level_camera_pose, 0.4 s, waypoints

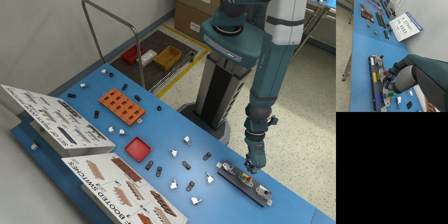R 333 747 236, -1 100 -1, 8 -1 -100, 11, tips 15 31 124, 24 56 126, 7 57 125. Base. Camera 870, 2 85 53, 100 -2 0
R583687309499600499508499400011t500500500i500500500m500500500 B500500500

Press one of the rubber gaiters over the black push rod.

R598687287500600500515500401000t501505499i499498499m500498499
